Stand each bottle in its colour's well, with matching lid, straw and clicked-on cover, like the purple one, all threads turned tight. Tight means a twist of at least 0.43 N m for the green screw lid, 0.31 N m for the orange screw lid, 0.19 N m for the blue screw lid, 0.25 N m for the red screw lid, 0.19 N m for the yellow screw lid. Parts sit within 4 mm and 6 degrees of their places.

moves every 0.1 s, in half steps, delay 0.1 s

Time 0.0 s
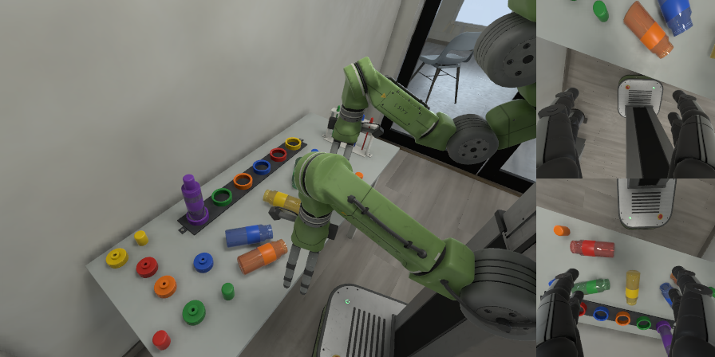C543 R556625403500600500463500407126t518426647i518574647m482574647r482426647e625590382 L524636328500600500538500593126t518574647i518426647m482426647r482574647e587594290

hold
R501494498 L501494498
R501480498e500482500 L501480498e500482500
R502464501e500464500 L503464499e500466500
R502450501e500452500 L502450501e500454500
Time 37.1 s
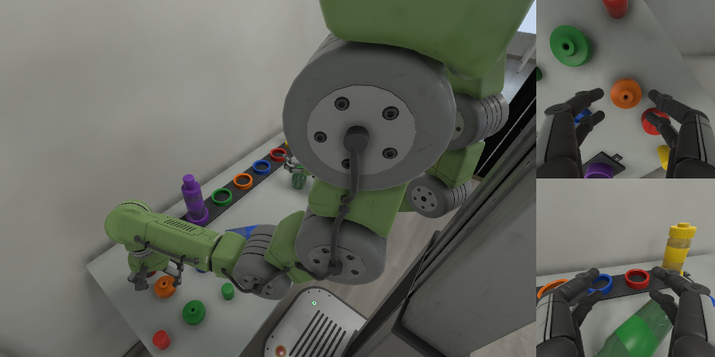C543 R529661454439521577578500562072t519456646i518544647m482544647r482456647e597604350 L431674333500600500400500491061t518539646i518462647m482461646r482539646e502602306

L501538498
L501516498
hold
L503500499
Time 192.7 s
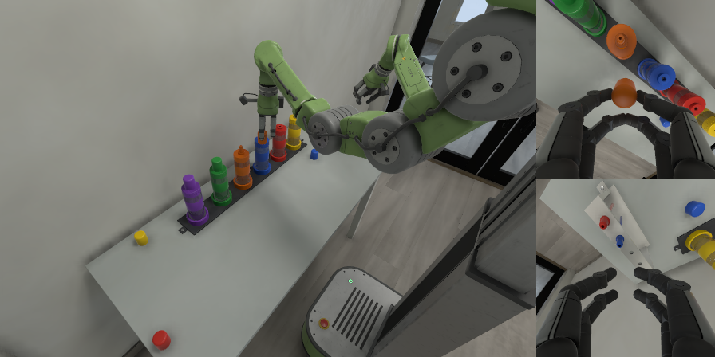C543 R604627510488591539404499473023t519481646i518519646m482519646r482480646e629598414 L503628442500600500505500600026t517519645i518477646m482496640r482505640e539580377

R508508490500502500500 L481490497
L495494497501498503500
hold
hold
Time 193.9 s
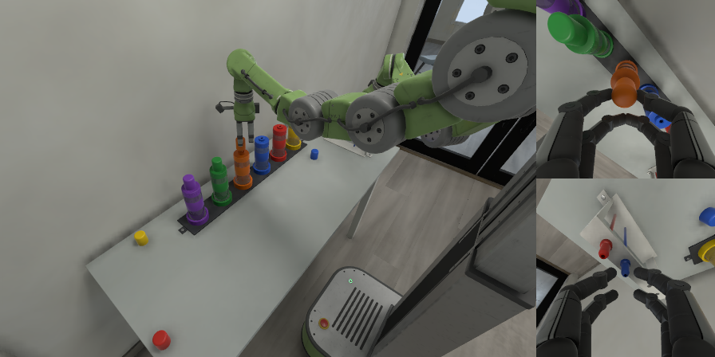C543 R607642508491592539403501477023t519481646i518519646m482519646r482480646e631602410 L483635441500600497492503600026t518519645i518477646m482496640r482505640e529574380

L502528497
L502528497
L503530495
L503534495
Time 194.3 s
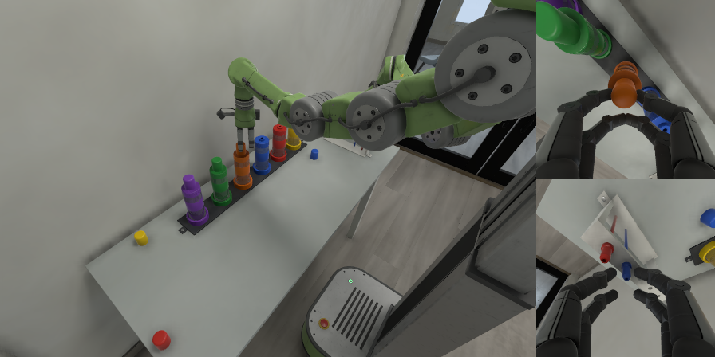C543 R608642507491591539403501477023t519481646i518519646m482519646r482480646e631602409 L483640442499600498492502600026t518518645i518476645m482496640r482505640e529575380

L503532495t500457470i500562450r500459462
hold
hold
hold
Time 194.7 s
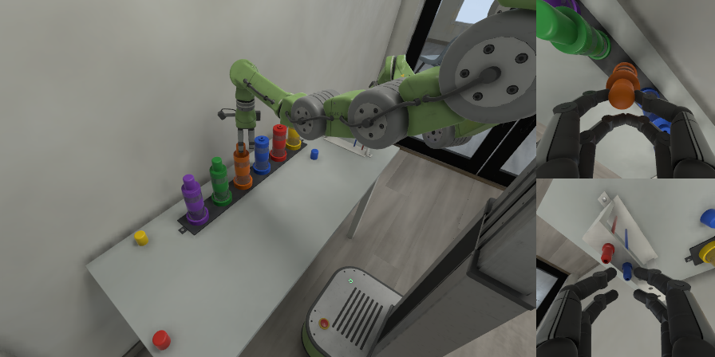C543 R608642507491591539403500477023t519481646i518519646m482519646r482480646e631602409 L483641442497600498491502600026t518515643i518474644m482496640r482505640e529575381

Lt500460472
hold
R495498502
R494500503
hold
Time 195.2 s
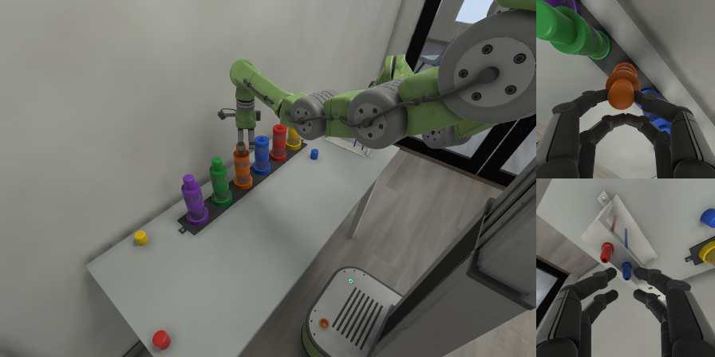C543 R608642507491591539403500477023t519481646i518519646m482519646r482480646e631602410 L483641442497600498491502600026t518515642i518473644m482496640r482505640e529575381

hold
hold
R496500500t500503500i500497500m500496500r500504500 L504512493499500497500t500472485i500550474m500530478r500470478
R496502500t500504500i500496500m500495500r500505500 L502500497500500500500t500493497i500514497m500509496r500491496
R498502499t500504500i500496500 L501498498t500500499i500500501m500500501r500500501
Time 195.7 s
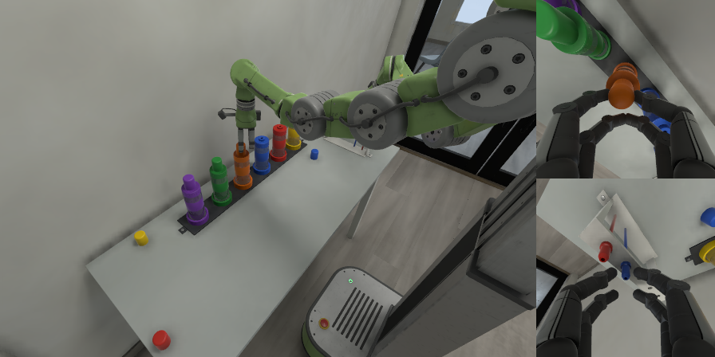C543 R607642508491591539403500477021t519481646i518519646m482518646r482481646e630602410 L484641442497600497491502600026t518515643i518473644m482496640r482505640e530575381

Rt500504500i500496500m500495500r500505500 Lt500501500i500499500m500499500r500501500
Rt500504500i500496500m500495500r500505500 Lt500501500i500499500m500499499
Rt500504500i500496500 L503498495t500501500i500499500m500499499r500501499
Rt500501500i500497499m500497499r500503499 L502492497t500508501i500494500m500490502r500511502
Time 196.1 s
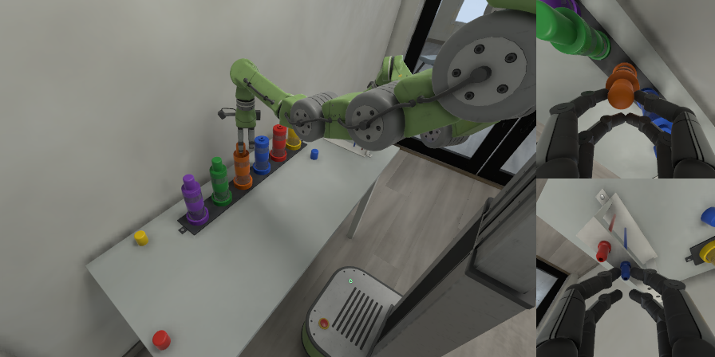C543 R607643508491592539403501477011t519487646i518514646m482512647r482487647e631602410 L483641443497600497491502600031t518517643i518470645m482493641r482507641e530576381

R499496497t500507497i500489495m500489495r500511495 L502484497t500514503i500491501m500481504r500519504
R499482497t500511495i500483492m500484492r500516492 L499472497m500481505r500519505
R499462497t500509496i500488495m500490496r500510496 L498462495t500505502i500498501m500486503r500513503
R501430498i500488496 L494450490t500501501i500502501m500492502r500507502
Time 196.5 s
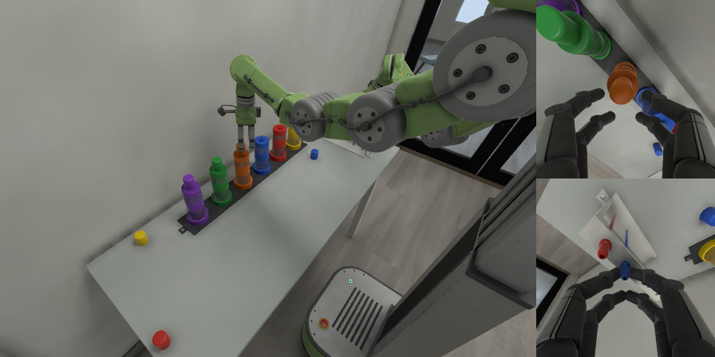C543 R607640508491591539403501477006t519489646i518511645m482506644r482494644e631602410 L483637442497600498491502600053t518531646i518462646m482475645r482525646e530575380

R501404498t500509496m500491496r500509496 L488448480i500504501r500504501
R501388498t500510496i500486494m500490495r500510495 L475462466t500501500i500504500m500497500
R499384497t500512495i500484493m500487494r500513494 L463480452i500504500
R497384496t500513494i500481491m500485492r500515492 L458494444m500499500r500501500
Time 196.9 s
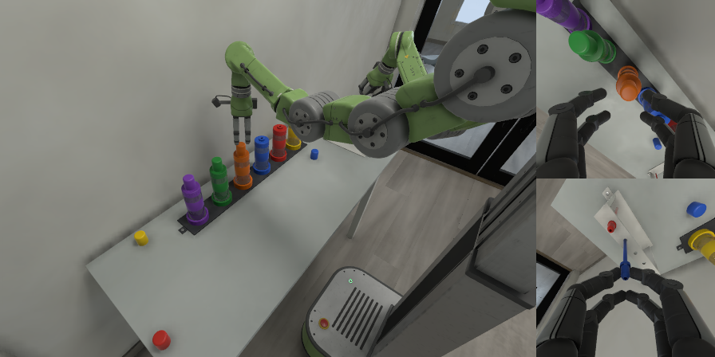C543 R607624508491591540403501477006t519489646i518511646m482506644r482494644e629598414 L481628439497600498491502600050t518531646i518465647m482470647r482530647e529574379

R490388494500498500500t500514493i500479489m500483491r500517491 L458498447i500502500
R459416484500492500500t500515492i500478488m500482490r500518490 L466500454
R425446474500484500500t500515493i500478489 L471498461
R405474466500478500500e477478501 L481498473e492502493
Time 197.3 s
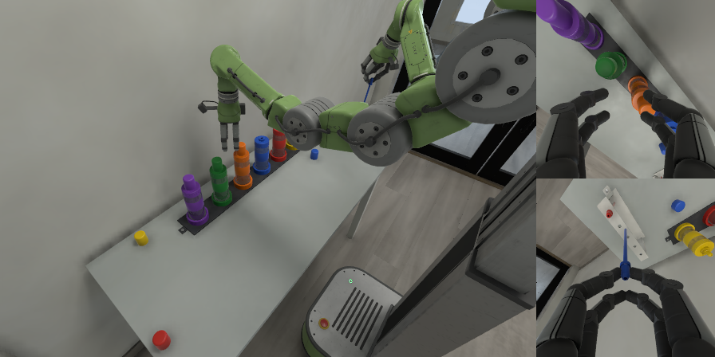C543 R603602507490591540403501475005t519490645i518511645m482505644r482494644e627589421 L472628429497600498491502600048t518532646i518468647m482469646r482531647e526576373

R395486462500474500500 L488498484
R393494461499472502500 L496498491
R393494461499472502500
R395494462499472502500
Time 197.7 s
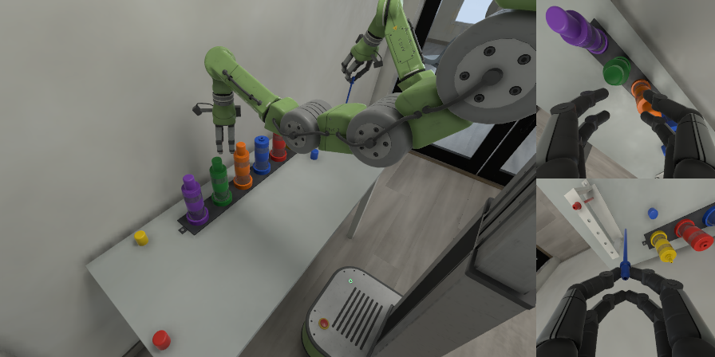C543 R582598500484591537409501458005t519490646i518511645m482505644r482494644e622586421 L469628425497600498491502600048t518532646i518468647m482469647r482531647e524576371

R395494462499472502500 L501500498
R395494462501472503500
R393494461501472503500
R393494461499472502500
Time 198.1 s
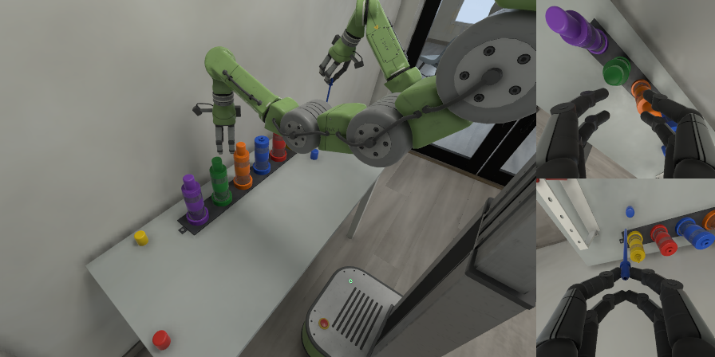C543 R556597491476591532421501439005t519490646i518511645m482505644r482494644e614585423 L469628425497600498491502600048t518532646i518468647m482469647r482531647e524576371

R394494464499472502500
R394492464501470503500
R394494464501470503500
R395494462501472503500
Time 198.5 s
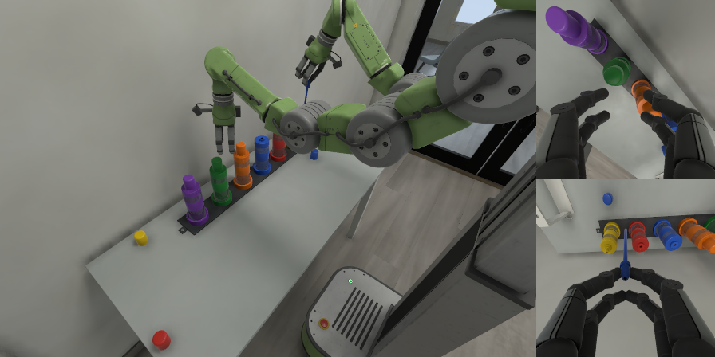C543 R533596483470592526435501424005t519490646i518511645m482505644r482494644e604582426 L469628425497600498491502600048t518532646i518468647m482469647r482531647e524577371

R395494462499472502500
R397492463499472502500
R404492467501474503500
R425494474501480503500
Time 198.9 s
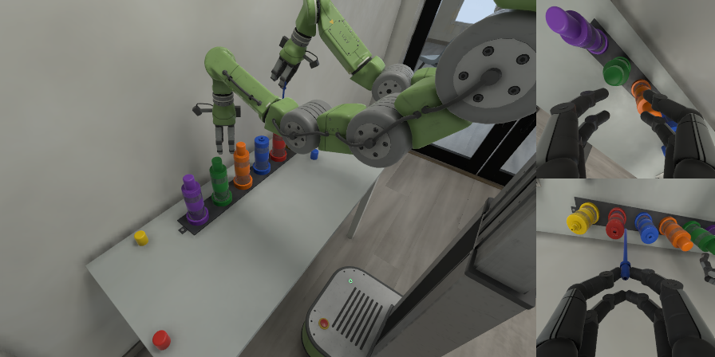C543 R513595477466592520450500414005t519490646i518511645m482505644r482494644e591577428 L469628425497600498491502600048t518532646i518468647m482469647r482531647e524577371

R451496485501488503500
R479498493501494503500
R497498498
hold
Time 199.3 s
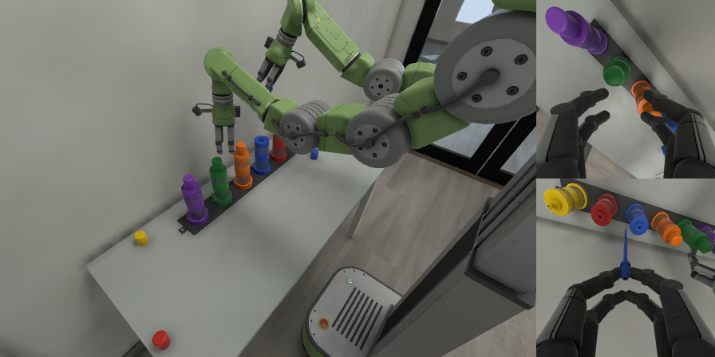C543 R501595473463591517459500409005t519490646i518511645m482505644r482494644e584574428 L469628425497600498491502600048t518532646i518468647m482469646r482531647e524577371

hold
hold
hold
R504498497
R506498497
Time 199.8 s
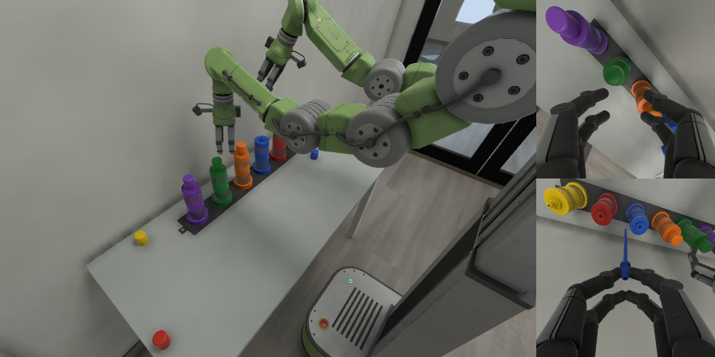C543 R501595473463591517459500409005t519490646i518511645m482505644r482494644e584574429 L469628425497600498491502600048t518532646i518468647m482469647r482531647e524577371

hold
hold
hold
R494502490501500498500
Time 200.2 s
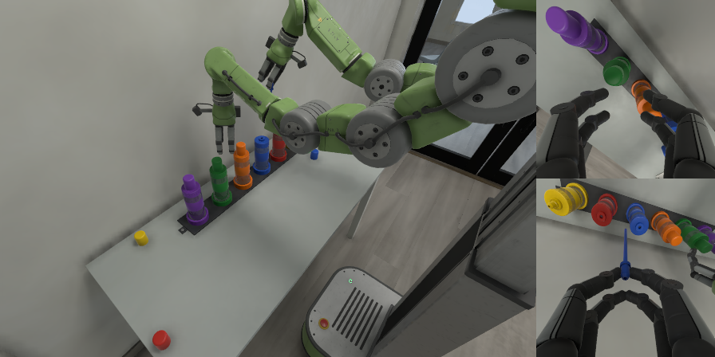C543 R501595473462591517459500409005t519490646i518511645m482505644r482494644e585574428 L469628425497600498491502600048t518532646i518468647m482469646r482531647e524577371

R484506480
R470514463500500496500
R462520454500502496500
R470526463
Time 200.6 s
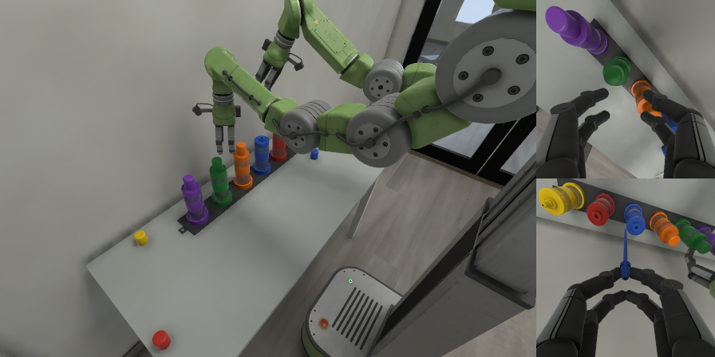C543 R498596469464592517459501409005t519490646i518511645m482505644r482494644e582574427 L469628425497600498491502600048t518532646i518468647m482469647r482531647e524577371

R487524482501500498500
R499516493
hold
R504498500499500502500
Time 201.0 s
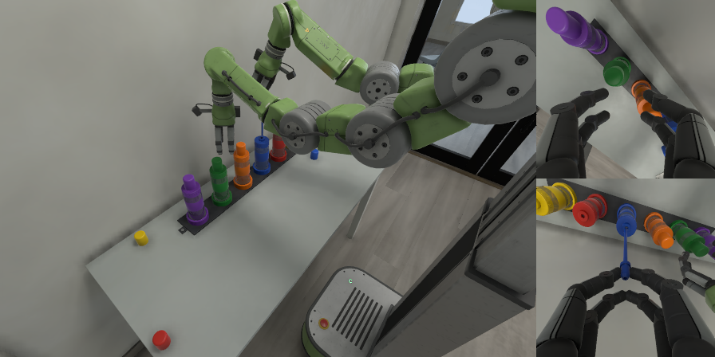C543 R493601464466592518458502409005t519490646i518511645m482505644r482494644e580574424 L469628425497600498491502600048t518532646i518468647m482469646r482531647e524577371

R503498499
hold
hold
R501502498
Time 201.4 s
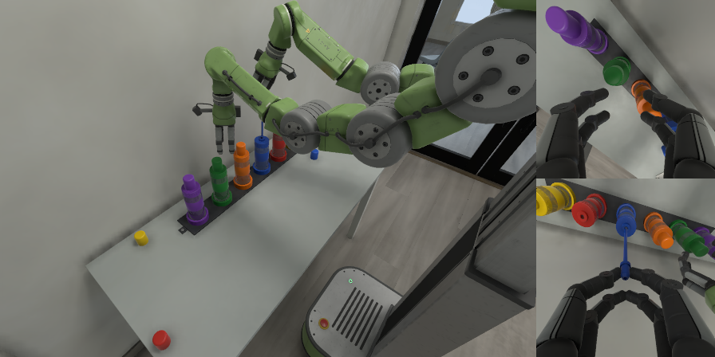C543 R494602464466592517458502409005t519490646i518511645m482505644r482494644e580575424 L469628425497600498491502600048t518532646i518468647m482469647r482531647e524577371

R499506497
R502514497
R503522499
R503548499
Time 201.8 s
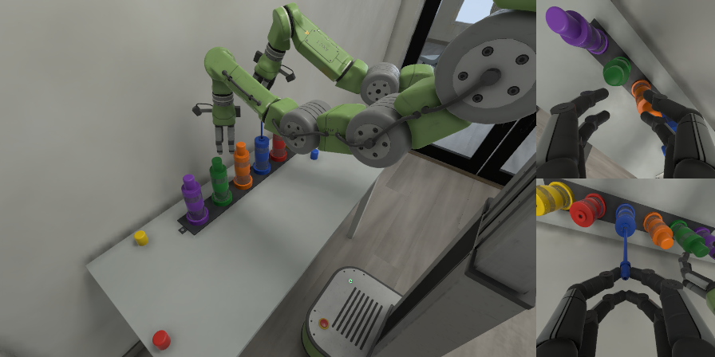C543 R493603464466592517458502409005t519490646i518511645m482505644r482494644e580575424 L469628425497600498491502600048t518532646i518468647m482469646r482531647e524577371

R503574499
R504594497
R503600499
R503604499
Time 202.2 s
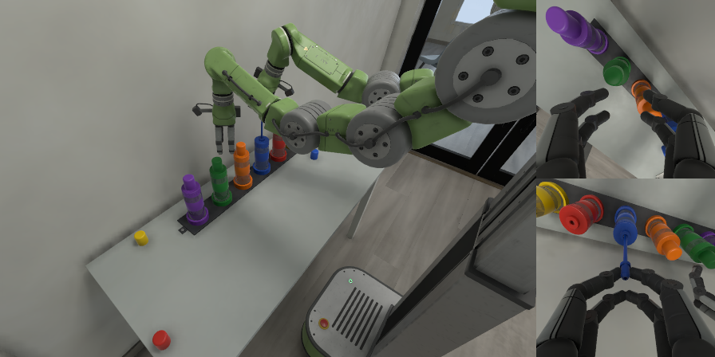C543 R493618464466592517458502409005t519490646i518511645m482505644r482494644e583581423 L469628425497600498491502600048t518532646i518468647m482469647r482531647e524577371

R503600499
R504572497
R504542497
R501516498
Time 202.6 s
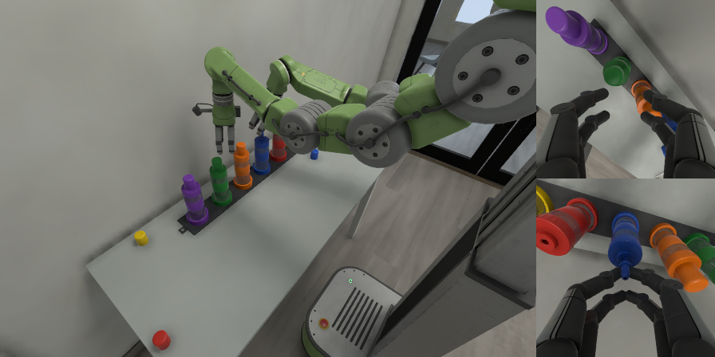C543 R493638464466593517458502409005t519490646i518511645m482505644r482494644e585587422 L469628425497600498491502600048t518532646i518468647m482469647r482531647e524577371

R503504499
hold
hold
hold
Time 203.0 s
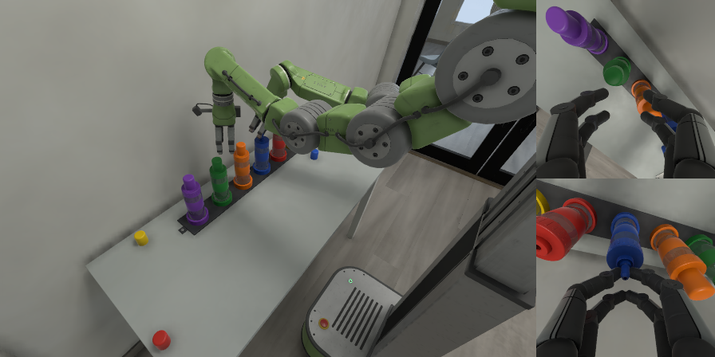C543 R493640464466592517459502409005t519490646i518511645m482505644r482494644e586588422 L469628425497600498491502600048t518532646i518468647m482469647r482531647e524577371

hold
R501496498t500508497i500489496m500491496r500509496
Rt500501500i500499500m500499500r500501500
R503496499t500499500i500501500m500501500r500499500
Rt500499500i500501500m500501500r500499500
Rt500498499i500501499m500502499r500498499
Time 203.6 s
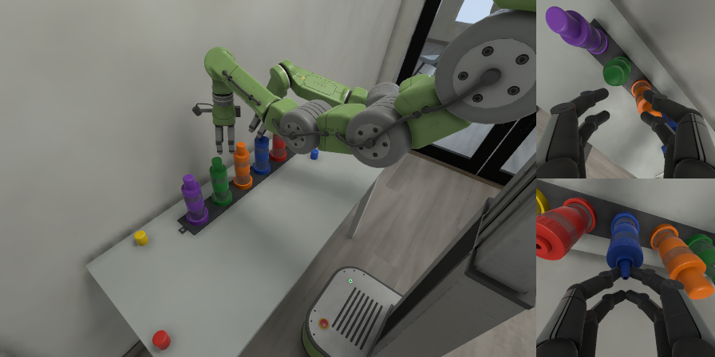C543 R493640464466592517459502409008t519488646i518512646m482506645r482493645e586588422 L469628425497600498491502600048t518532646i518468647m482469647r482531647e524577371

R501494498t500498499i500502499m500502499r500498499
R501482498t500494500i500506500m500509501r500492501
R504464500500502500500m500510502r500491502
R525446505500504500500m500509502r500492502
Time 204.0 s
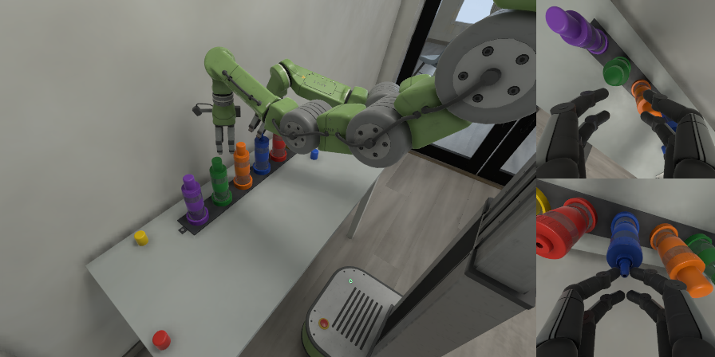C543 R493638464466592517458502409014t519485646i518515646m482510644r482490644e586587422 L469628425497600498491502600048t518532646i518468647m482469647r482531647e524577371

R550440514500506500500r500495501
R577460522500512500500r500497501
R599486527500520500500
R609502531500524500500
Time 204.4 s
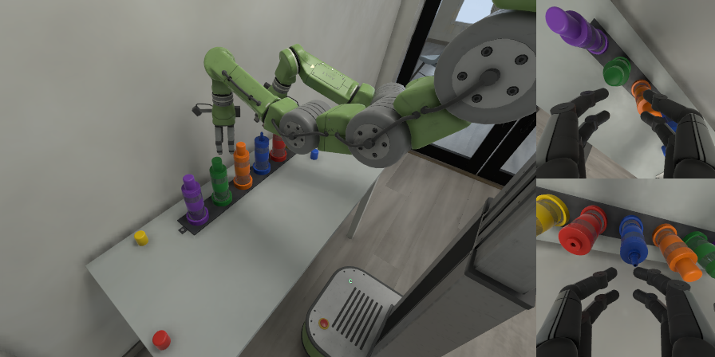C543 R500628466466592519455502411021t519481646i518519646m482518646r482482646e591589421 L469628425497600498491502600048t518532646i518468647m482469647r482531647e524577371

R610504533501526498500
R610504533501526498500
R611504532500526500500
R609502531500526500500
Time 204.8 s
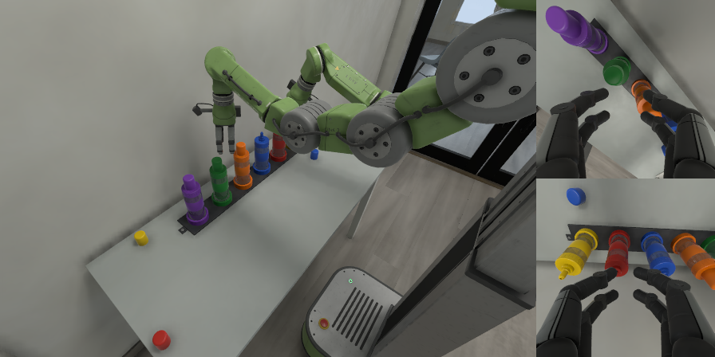C543 R525628473470592525439502421021t519481646i518519646m482519646r482481647e606595418 L469628425497600498491502600048t518532646i518468647m482469647r482531647e524577371

R609502531499526497500
R610502533501526498500
R611504532500526500500
R611504532500528500500
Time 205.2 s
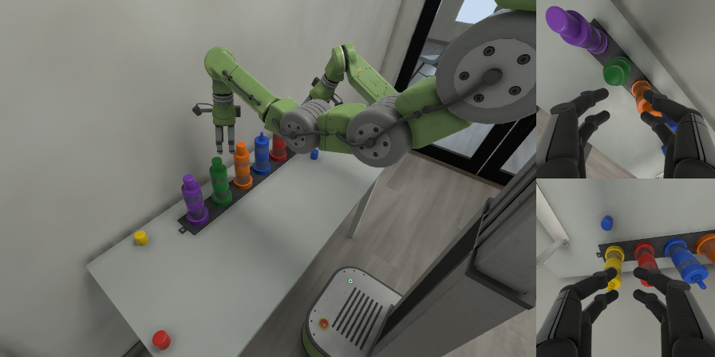C543 R547629480474592530426501433021t519481646i518519646m482519646r482481647e618598414 L469628425497600498491502600048t518532646i518468647m482469646r482531647e524576371

R608504532500528500500
R608504532501526498500
R609504531501526498500
R609502531501526498500
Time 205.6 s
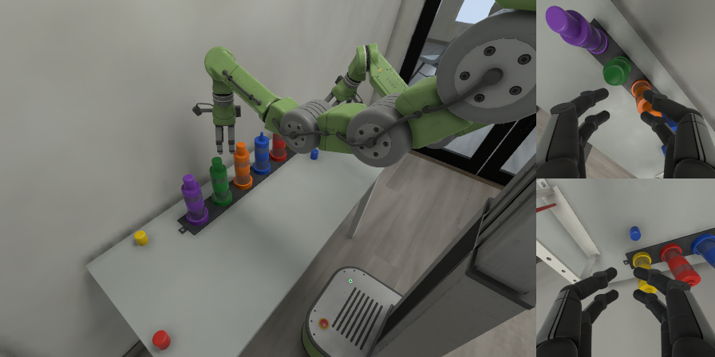C543 R570629487480592534414500448021t519481646i518519646m482519646r482481647e627600409 L469628425497600498491502600048t518532646i518468647m482469647r482531647e524576371

R609502531500526500500
R608502532500526500500
R608504532501528498500
R606504531501526498500
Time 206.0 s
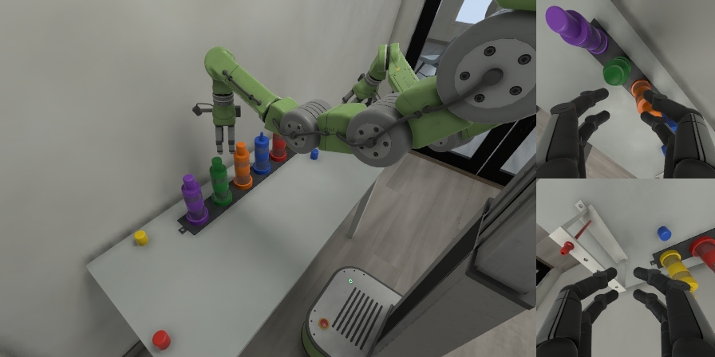C543 R589630493485592537407500463021t519481646i518519646m482519646r482481647e631601405 L469628425497600498491502600048t518532646i518468647m482469647r482531647e524576371

R599502527501524498500
R577500522501520498500
R551500515501514498500
R525500505
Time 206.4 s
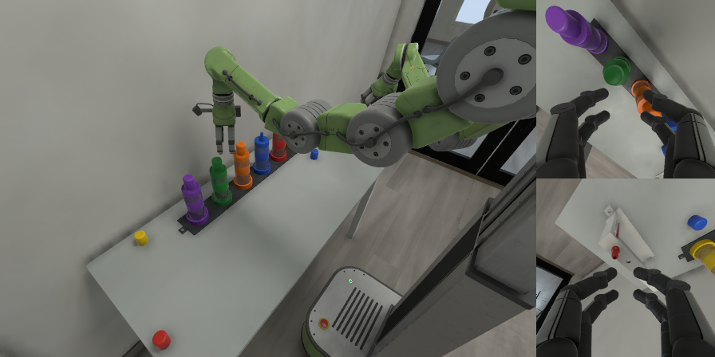C543 R612630500492592540402500481021t519481646i518519646m482519646r482481647e632601405 L469628425497600498491502600048t518532646i518468647m482469647r482531647e524576372

R509500500
hold
hold
hold
hold
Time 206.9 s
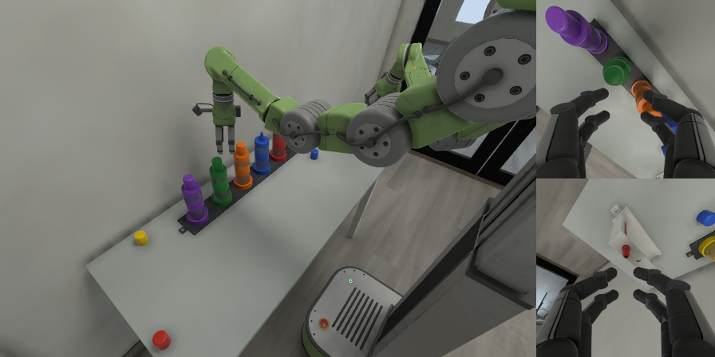C543 R615631501494591540401500484021t519481646i518519646m482519646r482481647e632601405 L469628425497600498491502600048t518532646i518468647m482469647r482531647e524576372

R500498496
hold
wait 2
R501510498
R501524498499500502500
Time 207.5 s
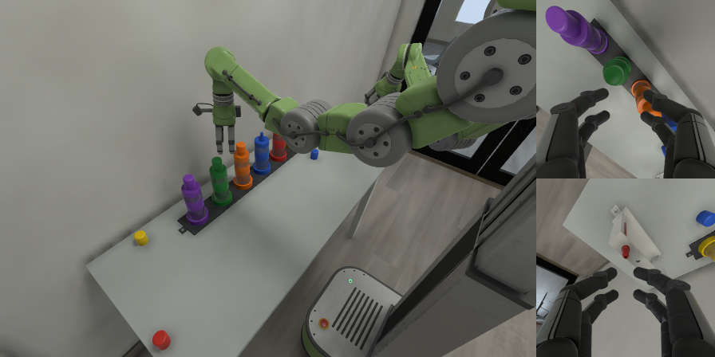C543 R615631501494591540401501484021t519481646i518519646m482519646r482481647e632601405 L469628425497600498491502600048t518532646i518468647m482469647r482531647e524576372

R501540498
R501548498
R501542498502500501500
R501528498
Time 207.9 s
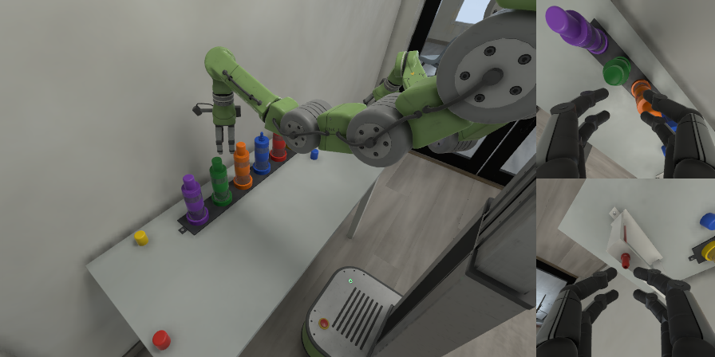C543 R615637501493592539401500484021t519481646i518519646m482519646r482481647e632602403 L469628425497600498491502600048t518532646i518468647m482469646r482531647e524576372

R501512498
hold
hold
R499500497t500502500i500498500m500498500r500503500
R501502498t500504500i500496500m500496500r500505500
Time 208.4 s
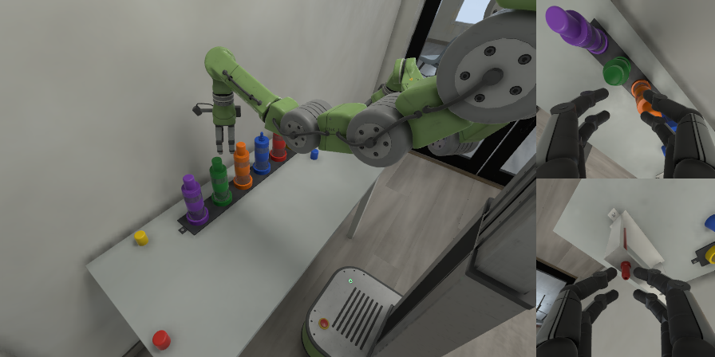C543 R615642501493591540401500484021t519481646i518519646m482519646r482481647e632603402 L469628425497600498491502600048t518532646i518468647m482469647r482531647e524576372

Rr500505500
Rt500504500i500496500m500496500r500505500
Rt500504500i500496500m500496500r500505500
Rt500504501i500496501m500496501
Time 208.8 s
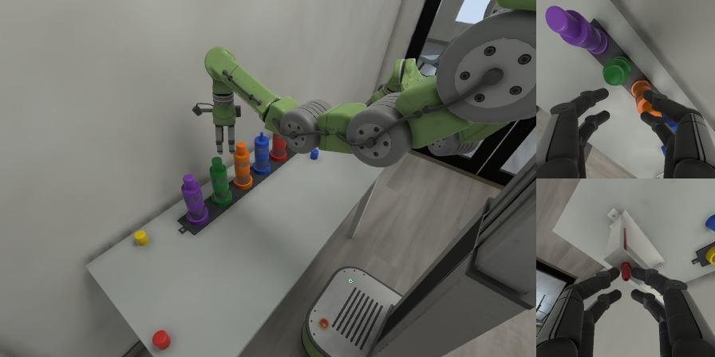C543 R615643501493591540401500484014t519485646i518515646m482515646r482486647e633603402 L469628425497600498491502600048t518532646i518468647m482469646r482531647e524576372

Rt500499500i500499500m500499500r500501499
R500496496t500505497i500491496m500492496r500509496
R500484496t500512494i500482491m500483491r500517491
R501464498t500516493i500478489m500479489r500521489
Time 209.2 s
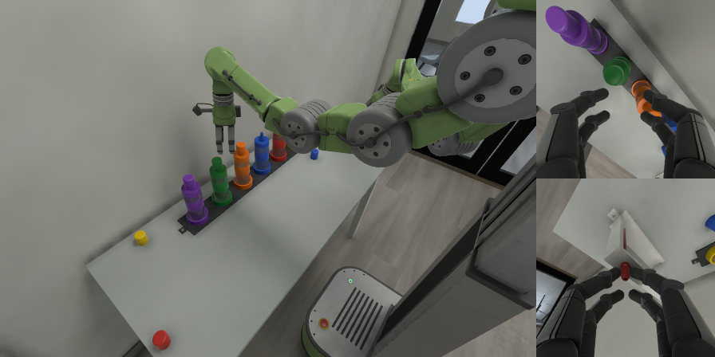C543 R615643501493591540401500484010t519487647i518513647m482512646r482490646e633603402 L469628425497600498491502600048t518532646i518468647m482469646r482531647e524576372

R502434501m500483492
R501410498t500515493i500478489r500517491
R501394498
R501390498m500483491
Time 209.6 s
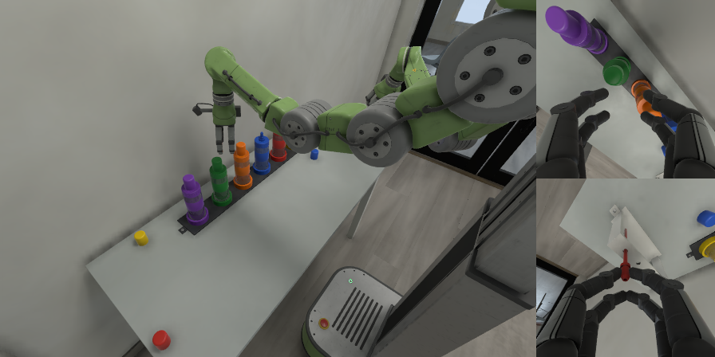C543 R615630501493591540401500484006t519489645i518511645m482506644r482495643e632601405 L469628425497600498491502600048t518532646i518468647m482469647r482531647e524576372

R501388498
R495392497498498499500
R466410495498492499500
R435436494500486500500
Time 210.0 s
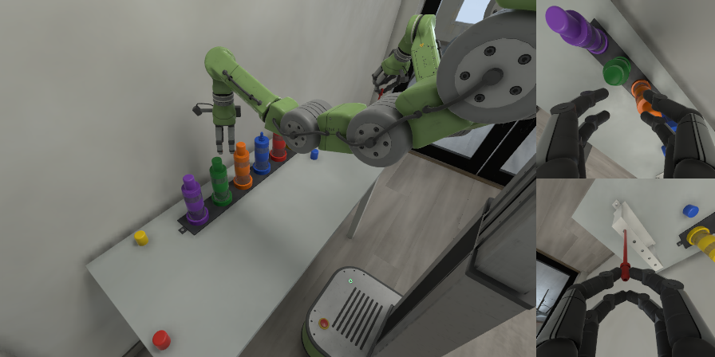C543 R615608501493591540401500483006t519489645i518511645m482506644r482495643e631594413 L469628425497600498491502600048t518532646i518468647m482469646r482531647e524576372

R409464491500480500500
R397482488500476500500
R392492488500472500500
R392494488501472503500
